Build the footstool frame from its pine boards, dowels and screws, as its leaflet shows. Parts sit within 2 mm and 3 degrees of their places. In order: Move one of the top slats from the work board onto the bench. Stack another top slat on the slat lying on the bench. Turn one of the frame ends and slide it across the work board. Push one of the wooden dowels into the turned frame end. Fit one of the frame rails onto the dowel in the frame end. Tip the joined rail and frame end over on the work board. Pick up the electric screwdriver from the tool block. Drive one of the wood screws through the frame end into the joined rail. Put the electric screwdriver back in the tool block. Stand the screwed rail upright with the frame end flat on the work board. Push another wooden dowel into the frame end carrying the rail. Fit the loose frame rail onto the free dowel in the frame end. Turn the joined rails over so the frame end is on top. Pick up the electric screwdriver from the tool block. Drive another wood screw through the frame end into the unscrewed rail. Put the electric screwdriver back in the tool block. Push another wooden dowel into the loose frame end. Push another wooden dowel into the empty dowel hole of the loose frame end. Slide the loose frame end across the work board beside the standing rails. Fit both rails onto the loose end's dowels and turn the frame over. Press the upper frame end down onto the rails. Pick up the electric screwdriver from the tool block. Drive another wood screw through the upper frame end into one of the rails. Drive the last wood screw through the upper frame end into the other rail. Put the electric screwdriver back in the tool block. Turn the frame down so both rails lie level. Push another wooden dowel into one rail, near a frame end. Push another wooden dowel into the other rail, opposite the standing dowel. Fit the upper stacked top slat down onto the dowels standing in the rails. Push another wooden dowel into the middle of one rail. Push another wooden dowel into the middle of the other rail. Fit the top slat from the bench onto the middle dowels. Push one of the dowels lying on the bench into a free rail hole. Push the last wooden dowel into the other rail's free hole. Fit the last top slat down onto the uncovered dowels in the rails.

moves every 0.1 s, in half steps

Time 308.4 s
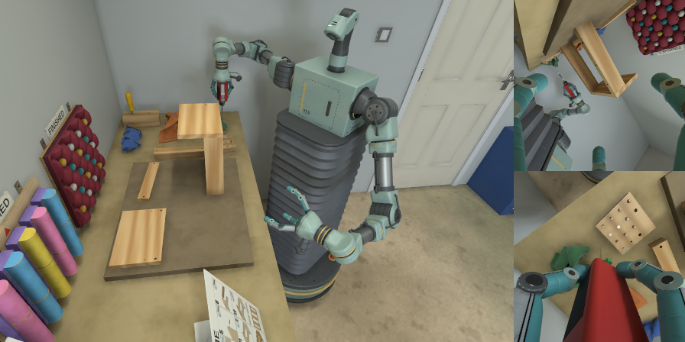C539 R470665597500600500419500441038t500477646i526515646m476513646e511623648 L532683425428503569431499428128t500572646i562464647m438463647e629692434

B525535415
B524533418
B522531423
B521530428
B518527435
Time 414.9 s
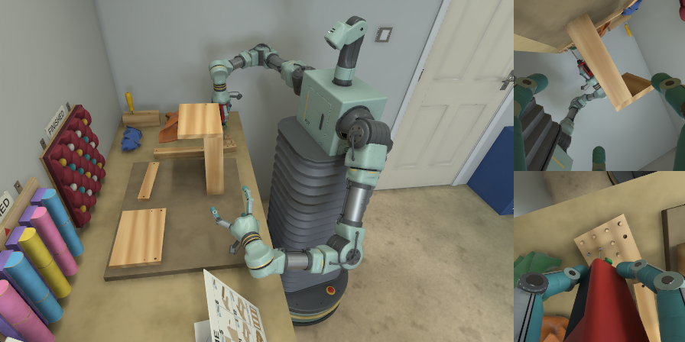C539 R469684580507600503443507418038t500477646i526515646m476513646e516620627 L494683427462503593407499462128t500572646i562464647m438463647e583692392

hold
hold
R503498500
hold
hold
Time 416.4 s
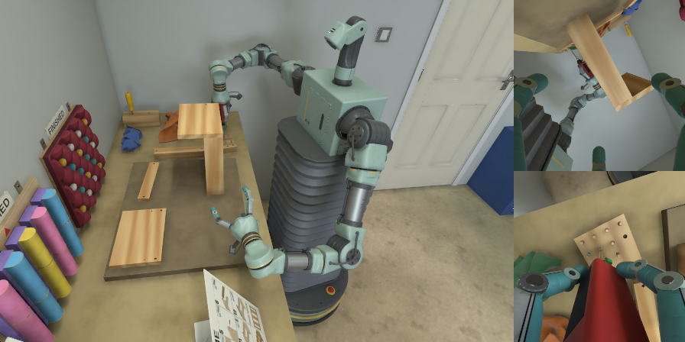C539 R469684580507600503443506418038t500477646i526515646m476513646e516620627 L494683426462503593407499462128t500572646i562464647m438463647e583692392

hold
hold
R502500499
hold
hold
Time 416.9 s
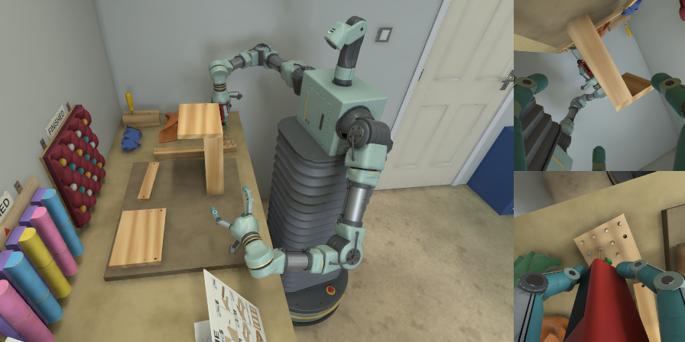C539 R469684580507600503443507418038t500477646i526515646m476513646e516620627 L494683426462503593407499462128t500572646i562464647m438463647e583692392

R503498500
hold
hold
R502500499
hold
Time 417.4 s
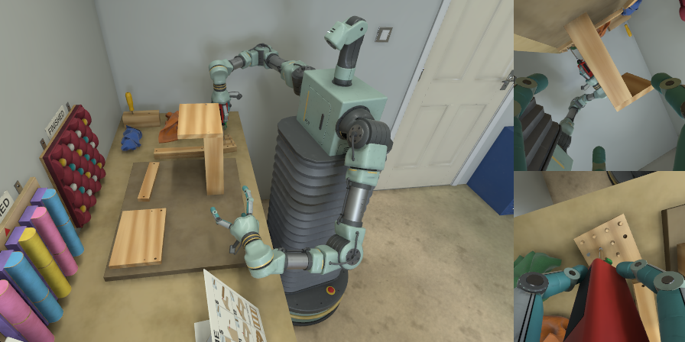C539 R469684580507600503443506418038t500477646i526515646m476513646e516620627 L494683427462503593407499462128t500572646i562464647m438463647e583692392

hold
hold
R503498500
hold
hold
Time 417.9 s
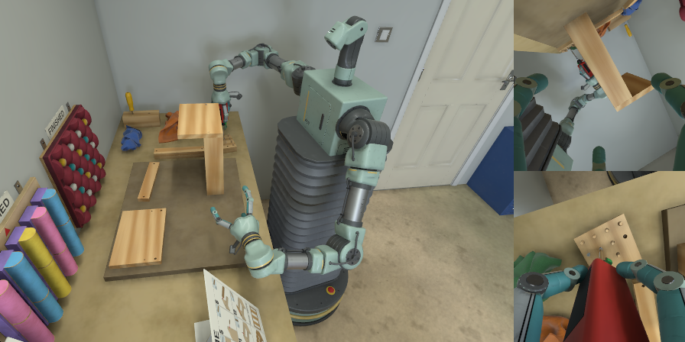C539 R469684580507600503443507418038t500477646i526515646m476513646e516620627 L494683426462503593407499462128t500572646i562464647m438463647e583692392

hold
R503500498
hold
hold
R503498500
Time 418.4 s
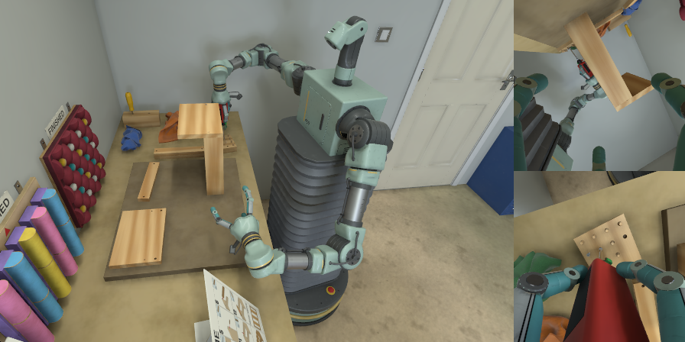C539 R469684580507600503442507418038t500477646i526515646m475513646e516620627 L494683426462503593407499462128t500572646i562464647m438463647e583692392

hold
hold
R502500499
hold
hold
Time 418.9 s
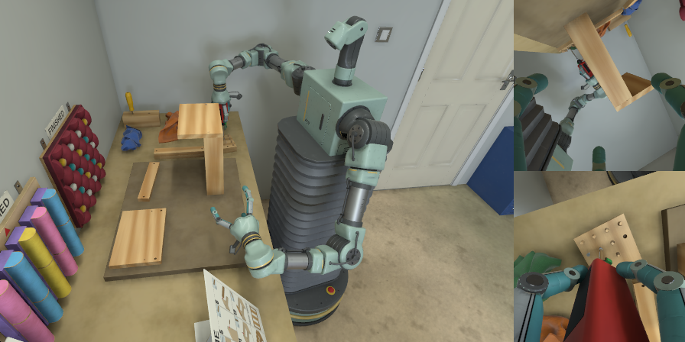C539 R469684580507600503443506418038t500477646i526515646m476513646e516620627 L494683426462503593407499462128t500572646i562464647m438463647e583692392

hold
R503498500
hold
hold
hold
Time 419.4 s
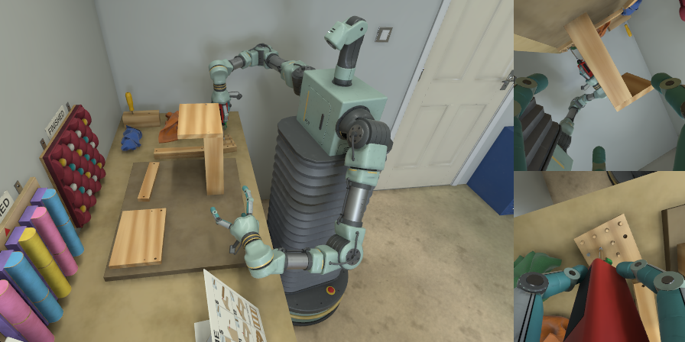C539 R469684580507600503443506418038t500477646i526515646m476513646e516620627 L494683427462503593407499462128t500572646i562464647m438463647e583692392

R503500498
hold
hold
R502498499
hold
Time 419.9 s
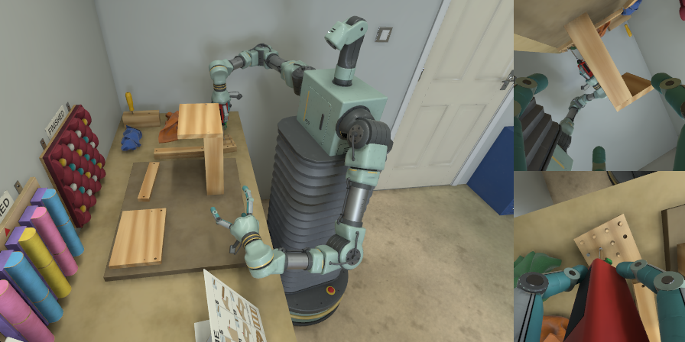C539 R469684580507600503443507418038t500477646i526515646m475513646e516620627 L494683427462503593407499462128t500572646i562464647m438463647e583692392

hold
hold
R503500500
hold
R503498500
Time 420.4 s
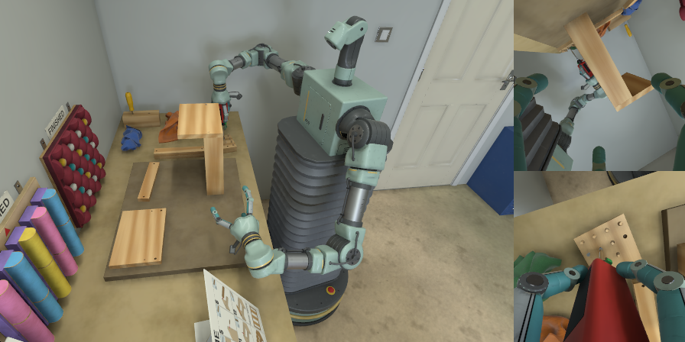C539 R469684580507600503443506418038t500477646i526515646m476513646e516620627 L494683426462503593407499462128t500572646i562464647m438463647e583692392

hold
hold
hold
R504500499
hold
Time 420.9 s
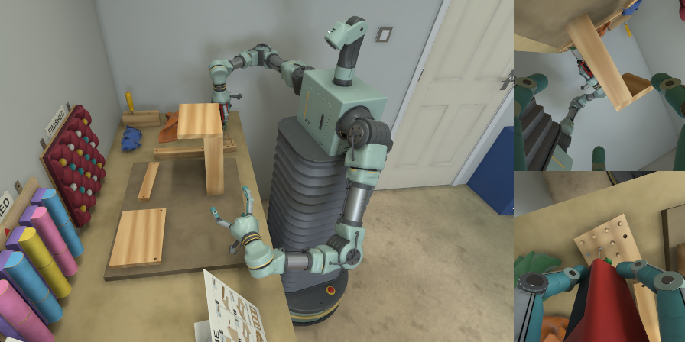C539 R469684580507600503443506418038t500477646i526515646m476513646e516620627 L494683426462503593407499462128t500572646i562464647m438463647e583692392

hold
R502500499
hold
hold
R502498499500498500500
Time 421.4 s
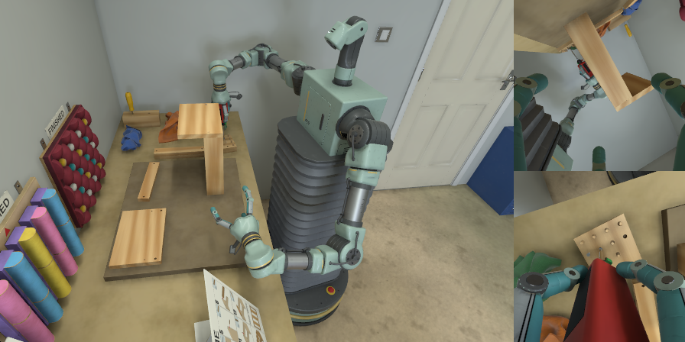C539 R469684580507600503443507418038t500477646i526515646m476513646e516620627 L494683426462503593407499462128t500572646i562464647m438463647e583692392

R502498499500492500500
R506498501498486501500
R504496499498482501500
R506496501498482501500
R502498499500484500500
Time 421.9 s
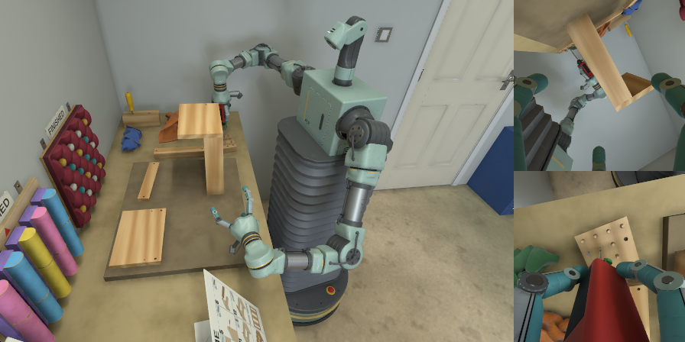C539 R470684580507600503452506413038t500477646i526515646m475513646e516620627 L494683427462503593407499462128t500572646i562464647m438463647e583692392

R502496499500484500500
R502496499500484500500
R503498498500482500500
R504498499498482501500
R501496502497482500500
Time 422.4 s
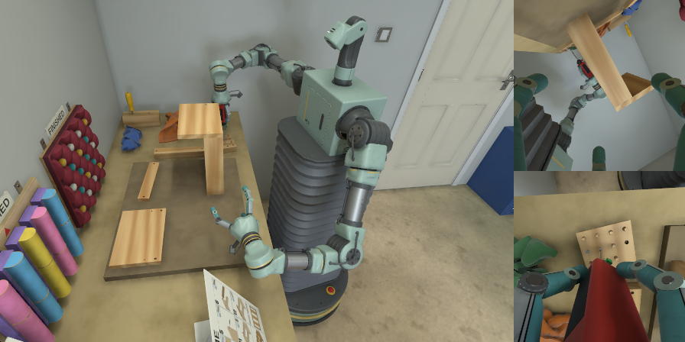C539 R470684580506600504464506407038t500477646i526515646m475513646e516620627 L494683427462503593407499462128t500572646i562464647m438463647e583692392

R500498500499484498500
R502498499500484500500
R503496498500484500500
R506496501498482501500
R503498498500482500500
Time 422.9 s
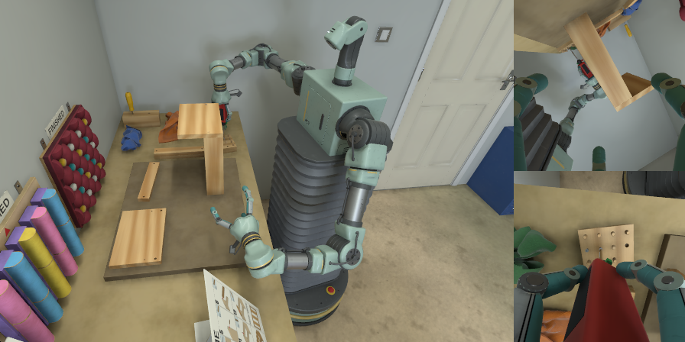C539 R470684580506600503476505403038t500477646i526515646m475513646e516620627 L494683426462503593407499462128t500572646i562464647m438463647e583692392

R502498499500482500500
R502498499500484500500
R502496499500484500500
R506496501498484501500
R506498501498484501500
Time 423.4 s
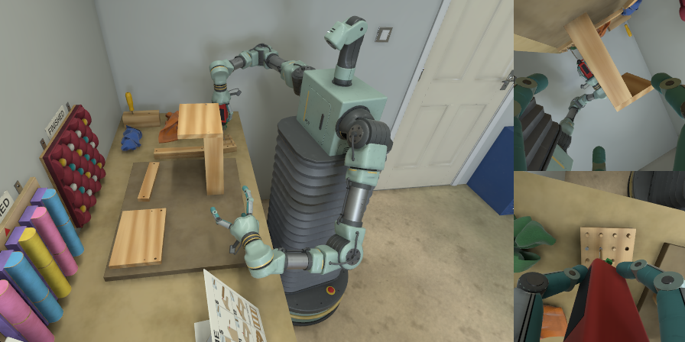C539 R470684580506600504489505401038t500477646i526515646m475513646e516620627 L494683427462504593407499462128t500572646i562464647m438463647e583692392

R504498502498484501500
R503498498500482500500
R502496499500482500500
R500498500499482498500
R500498500499484498500
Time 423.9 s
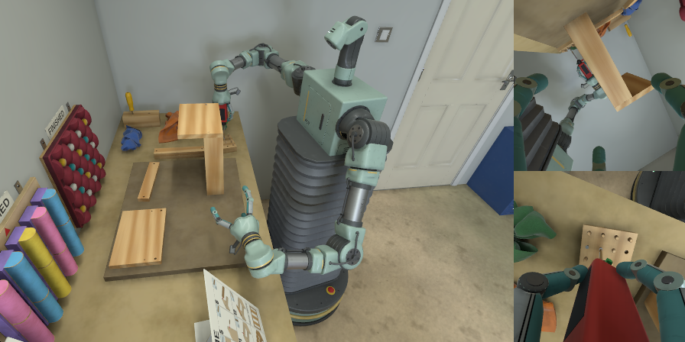C539 R469684580505600504502504400038t500477646i526515646m475513646e516620627 L494683426462503593407499462128t500572646i562464647m438463647e583692392

R502498499500484500500
R503496498500484500500
R502496499500482500500
R503498498500482500500
R503498500498484501500
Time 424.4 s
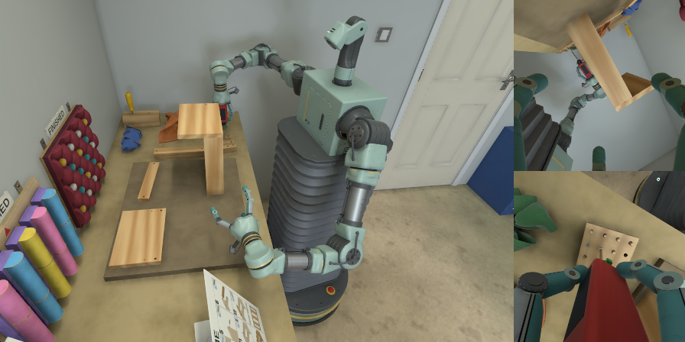C539 R469684580505600505515504401038t500477646i526515646m475513646e516620627 L494683427462504593407499462128t500572646i562464647m438463647e583692392

R506496501498484501500
R504496499500484500500
R503498498500482500500
R500498497500482500500
R503498500498482501500
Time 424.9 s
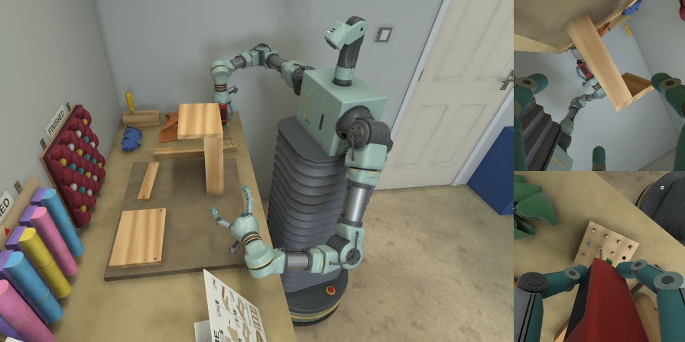C539 R469684580505600505528503404038t500477646i526515646m475513646e516620627 L494683427462503593407499462128t500572646i562464647m438463647e583692392

R504496499500484500500
R504496499500484500500
R502498499500484500500
R503498500498482501500
R503496500498482501500
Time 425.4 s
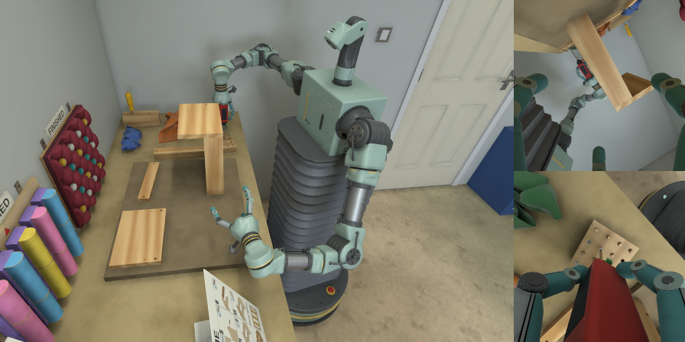C539 R469684580504600505538503408038t500477646i526515646m475513646e517620627 L494683427462504593407499462128t500572646i562464647m438463647e583692392

R501498502499482498500
R500498500499484498500
R503498498500484500500
R503496498500486500500
hold
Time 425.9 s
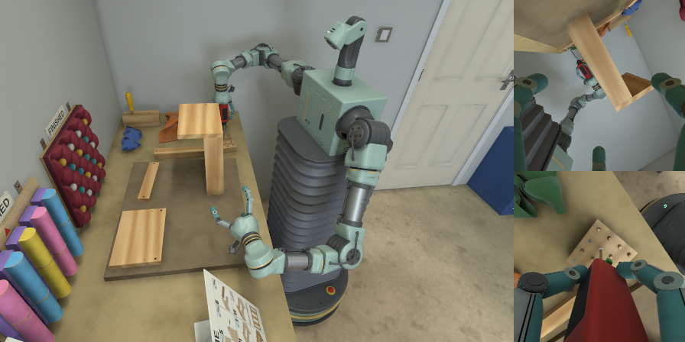C539 R470684580504600505551502414038t500477646i526515646m475513646e517620628 L494683427462503593407499462128t500572646i562464647m438463647e583692392

hold
hold
R502498499
hold
R502500499
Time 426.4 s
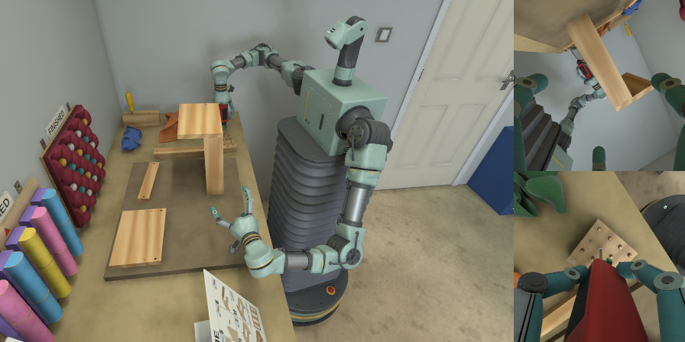C539 R469684580504600504551502414038t500477646i526515646m475513646e517620627 L494683427462503593407499462128t500572646i562464647m438463647e583692392

hold
hold
hold
hold
R503502500
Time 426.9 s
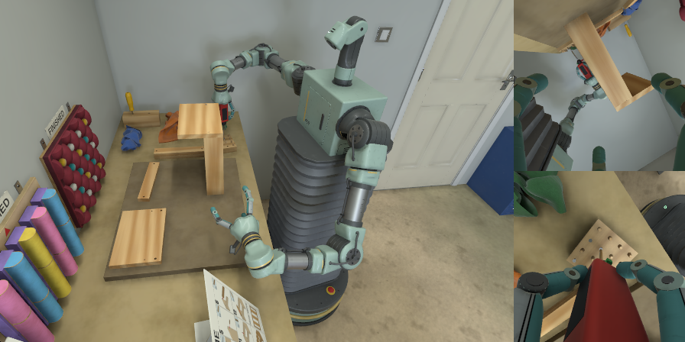C539 R469684580504600505551502414038t500477646i526515646m476513646e517620627 L494683426462503593407499462128t500572646i562464647m438463647e583692392

hold
R504500499
hold
hold
hold
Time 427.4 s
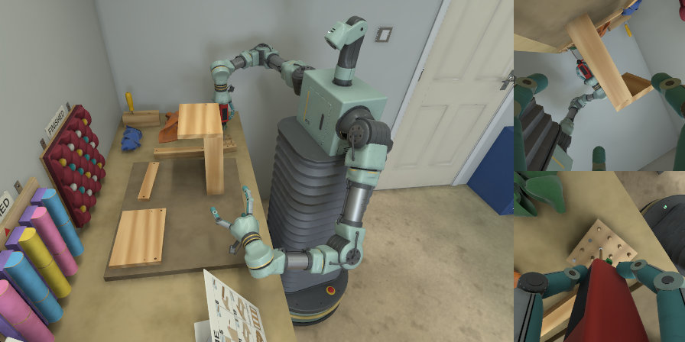C539 R469684580504600504551502414038t500477646i526515646m476513646e517620627 L494683426462503593407499462128t500572646i562464647m438463647e583692392

hold
hold
hold
hold
hold
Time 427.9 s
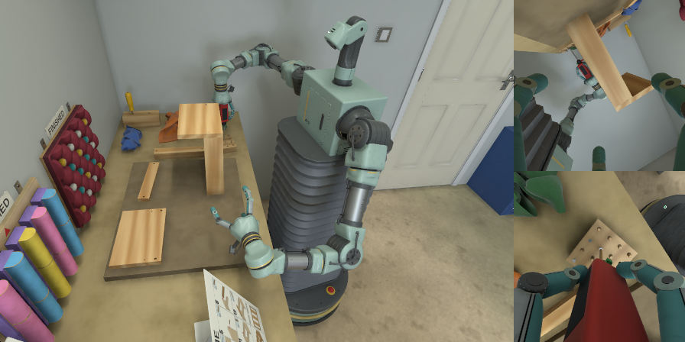C539 R469684580504600505551502414038t500477646i526515646m476513646e517620627 L494683426462503593407499462128t500572646i562464647m438463647e583692392

hold
R503498500
R503496500
hold
hold
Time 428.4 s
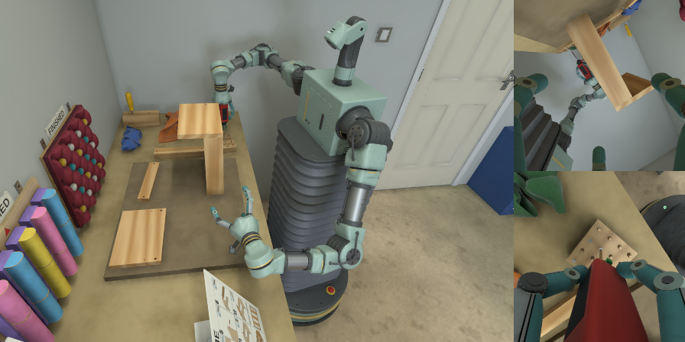C539 R469684580504600505551502414038t500477646i526515646m476513646e517620627 L494683427462504593407499462128t500572646i562464647m438463647e583692392

hold
hold
R502494499
hold
R502496499
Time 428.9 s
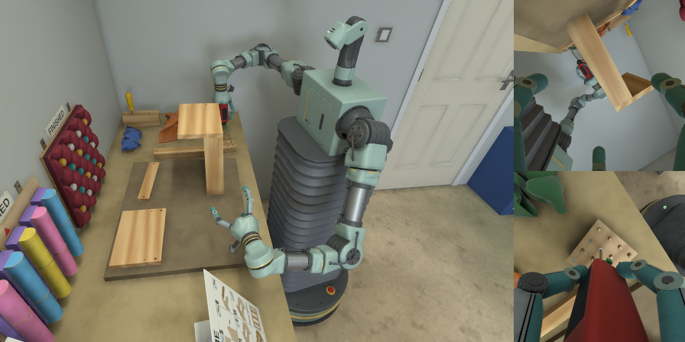C539 R469684580504600505551502414038t500477646i526515646m475513646e517620627 L494683427462504593407499462128t500572646i562464647m438463647e583692392

hold
hold
hold
hold
hold
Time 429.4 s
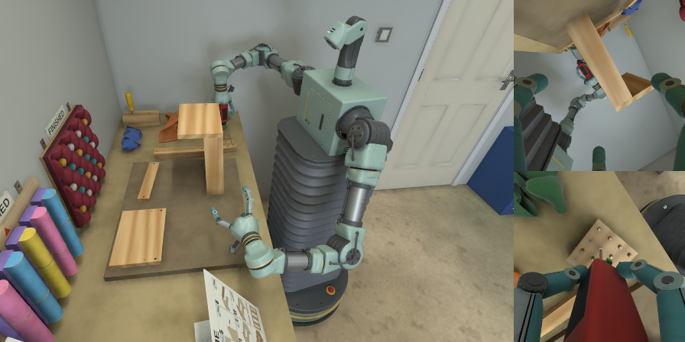C539 R469684580504600504551502414038t500477646i526515646m476513646e517620627 L494683427462504593407499462128t500572646i562464647m438463647e583692392

hold
hold
hold
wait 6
R502494499
hold
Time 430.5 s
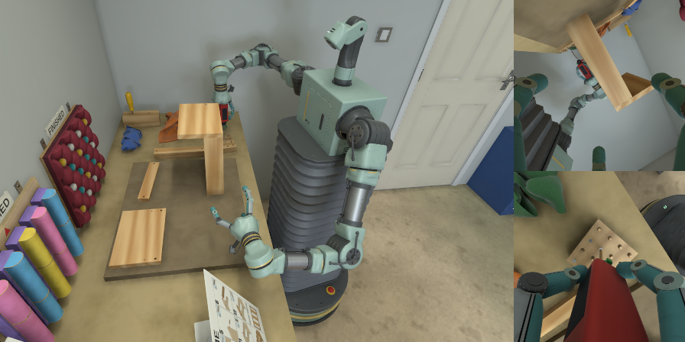C539 R469684580504600504551502414038t500477646i526515646m475513646e517620627 L494683427462504593407499462128t500572646i562464647m438463647e583692392

hold
hold
hold
hold
R504496499
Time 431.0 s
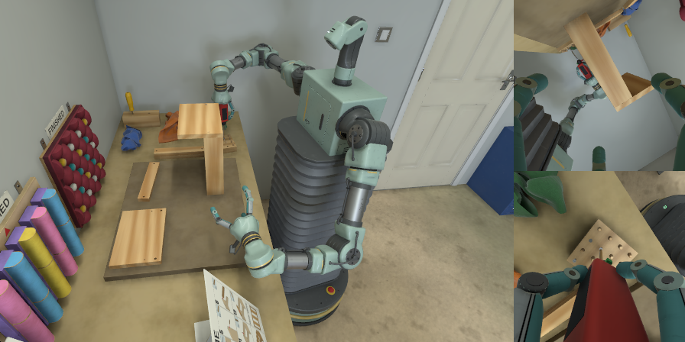C539 R469684580504600505551502414038t500477646i526515646m476513646e516620627 L494683427462504593407499462128t500572646i562464647m438463647e583692392

hold
hold
hold
hold
hold
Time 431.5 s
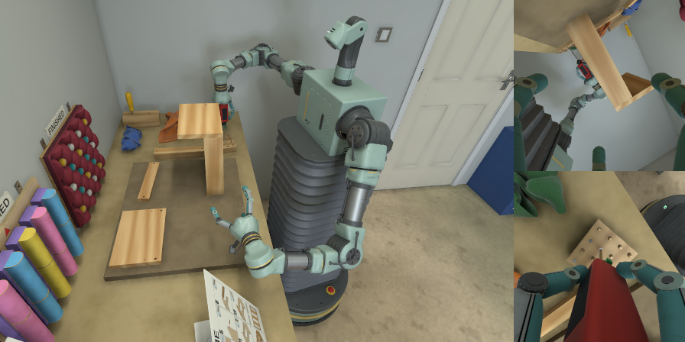C539 R469684580504600504551502414038t500477646i526515646m475513646e517620627 L494683427462504593407499462128t500572646i562464647m438463647e583692392

hold
hold
R503494498
R503492498
R503490498
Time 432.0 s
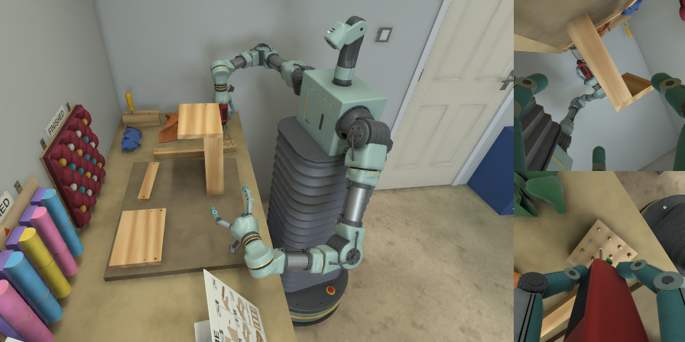C539 R469684580504600504551502414038t500477646i526515646m475513646e517620627 L494683427462504593407499462128t500572646i562464647m438463647e583692392

R502490499
R502490499
R502490499
R503490498
R504490499
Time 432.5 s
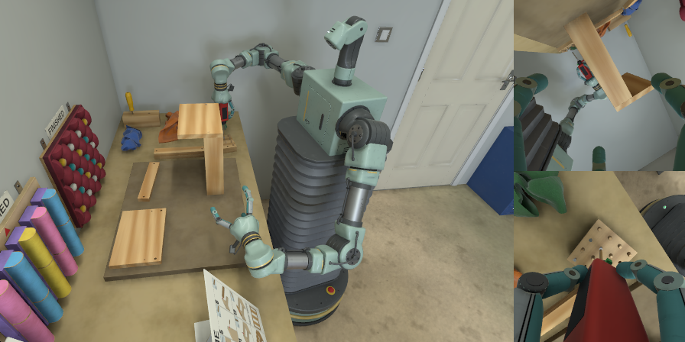C539 R469683580504600504551502414038t500477646i526515646m475513646e517620627 L494683427462504593407499462128t500572646i562464647m438463647e583692392

R504490499
R503490500
R502490499
R502490499
R503490498
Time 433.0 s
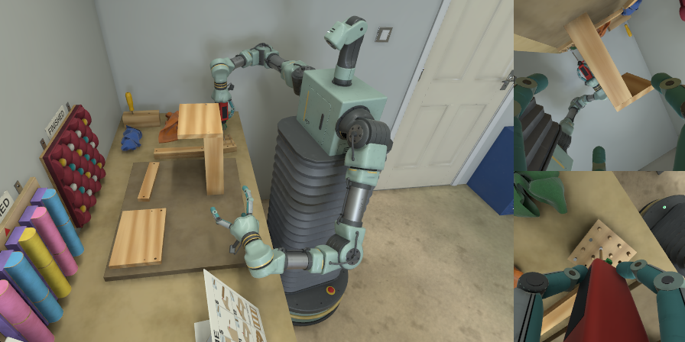C539 R469682580504600504551502414038t500477646i526515646m475513646e517620627 L494683427462504593407499462128t500572646i562464647m438463647e583692392

R503490498
R503490498
R502490499
R502490499
R502490499
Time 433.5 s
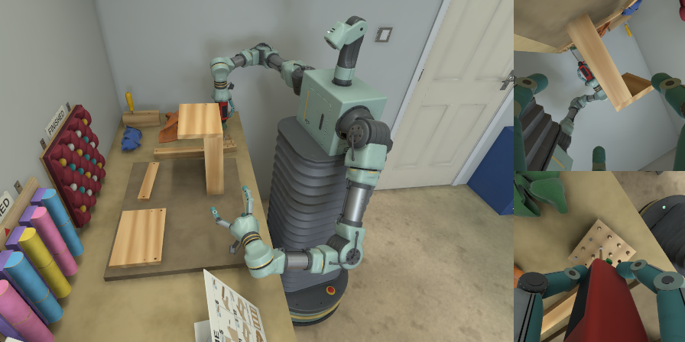C539 R469681580504600504551502414038t500477646i526515646m475513646e517620627 L494683427462504593407499462128t500572646i562464647m438463647e583692392

hold
R503490498
R504490499
R504490499
R503490500
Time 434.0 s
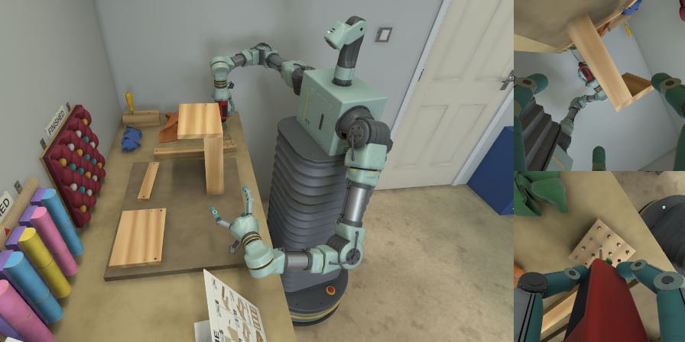C539 R469680580504600504551502414038t500477646i526515646m475513646e517619627 L494683427462504593407499462128t500572646i562464647m438463647e583692392

R502490499
R502490499
hold
hold
hold
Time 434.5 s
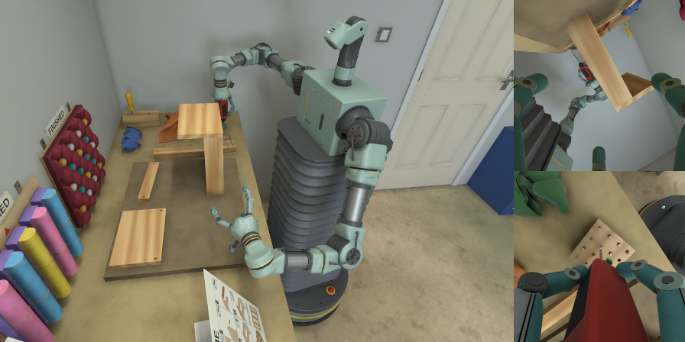C539 R469679580504600504551502414038t500477646i526515646m475513646e517619627 L494683427462504593407499462128t500572646i562464647m438463647e583692392

hold
hold
hold
hold
hold
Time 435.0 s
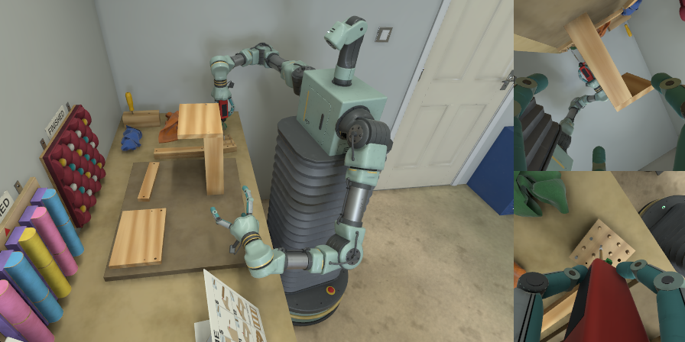C539 R469679580504600504551502414038t500477646i526515646m475513646e517619627 L494683427462504593407499462128t500572646i562464647m438463647e583692392

hold
hold
hold
hold
hold
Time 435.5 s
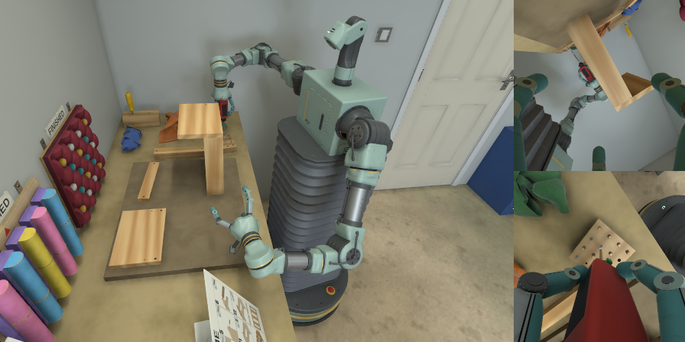C539 R469679580504600504551502414038t500477646i526515646m475513646e517619627 L494683427462504593407499462128t500572646i562464647m438463647e583692392

hold
hold
hold
hold
hold
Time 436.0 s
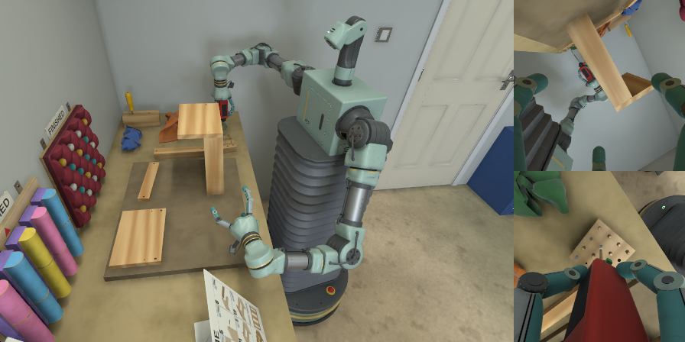C539 R469679580504600504551502414038t500477646i526515646m475513646e517619627 L494683427462504593407499462128t500572646i562464647m438463647e583692392

hold
hold
hold
hold
hold
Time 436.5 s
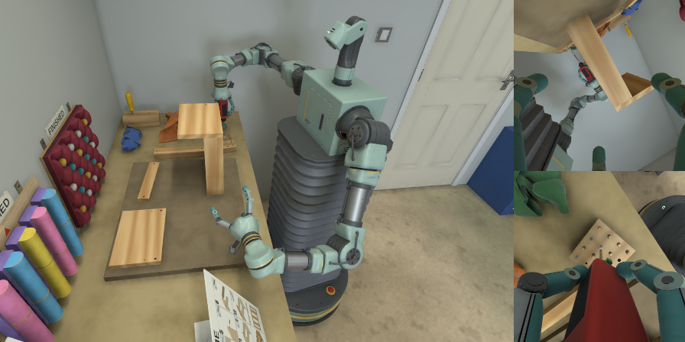C539 R469679580504600504551502414038t500477646i526515646m475513646e517619627 L494683427462504593407499462128t500572646i562464647m438463647e583692392

hold
hold
hold
hold
hold
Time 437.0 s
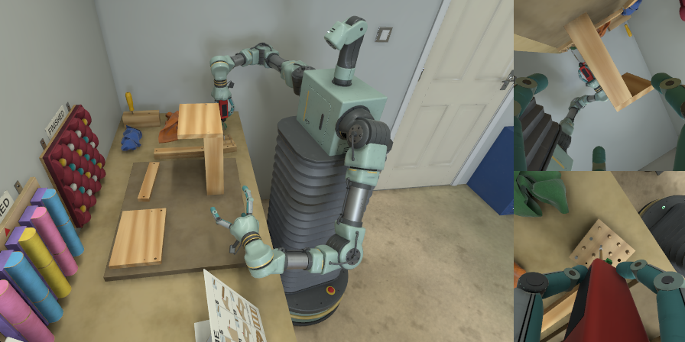C539 R469679580504600504551502414038t500477646i526515646m475513646e517619627 L494683427462504593407499462128t500572646i562464647m438463647e583692392

hold
hold
hold
hold
hold
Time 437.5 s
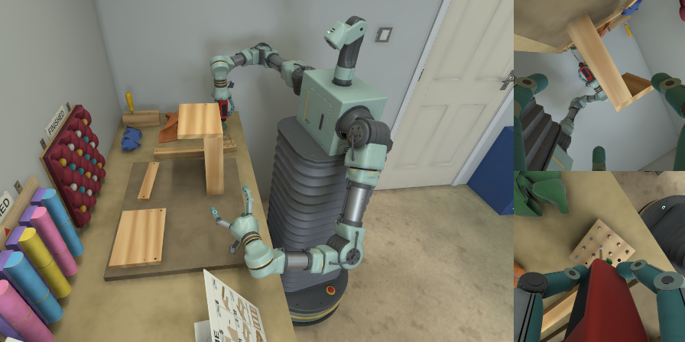C539 R469679580504600504551502414038t500477646i526515646m475513646e517619627 L494683427462504593407499462128t500572646i562464647m438463647e583692392

hold
R503490498
R503486498
R503480498
R504476499
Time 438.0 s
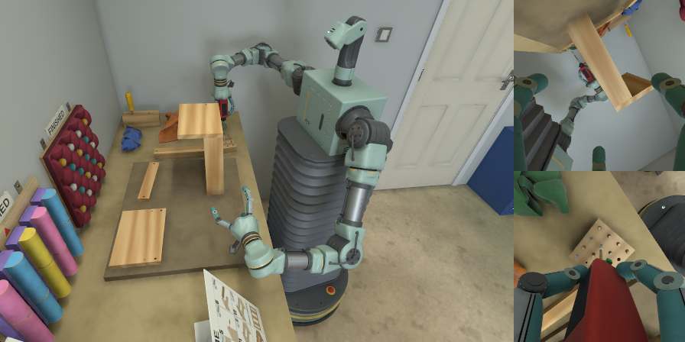C539 R469678580504600504551502414038t500477646i526515646m475513646e517619627 L494683427462504593407499462128t500572646i562464647m438463647e583692392

R503472500
R503470500
R502474499
R503478498
hold
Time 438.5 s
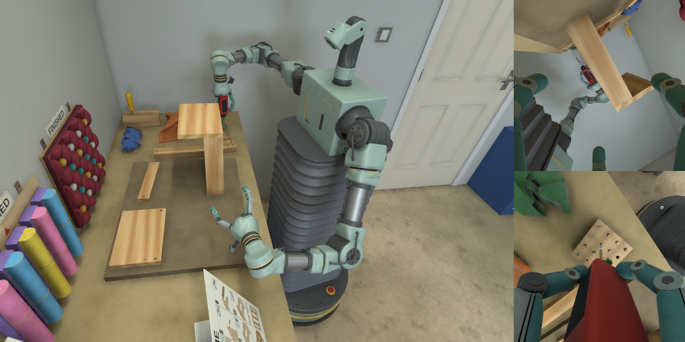C539 R469673580504600504551502414038t500477646i526515646m475513646e517619627 L494683427462504593407499462128t500572646i562464647m438463647e583692392

hold
hold
R513482487499500498500 L500498503500502500500t500494500i497502500m503502500
R527468469 L498498507t500493500i492505500m509506500
R543448444496498495500 L494498512501504502500i497503500
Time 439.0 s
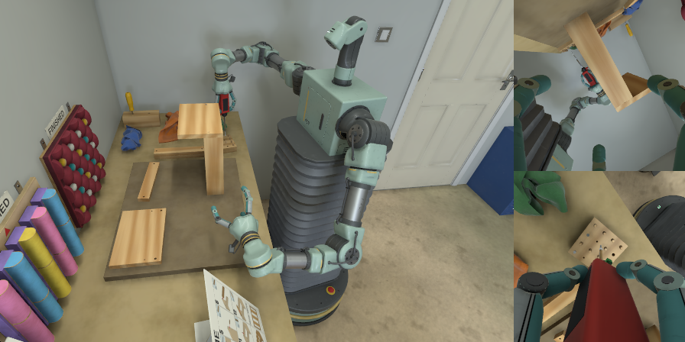C539 R471671578505600504551501414038t500477646i526515646m475513646e516618627 L494683427463504593407499463120t500568647i559465647m441465647e583692392

R556432426495496494500 L492498516501506502500i497503500m504503500
R563416408494496492500 L490498520503506500500i497502500m502501500
R566406399494496492500 L488498527502506499500t500499500
R565402391494496492500 L486500531502506499500t500498500
R563398388495496494500 L483500536500508500500t500497500i496502500m505503500
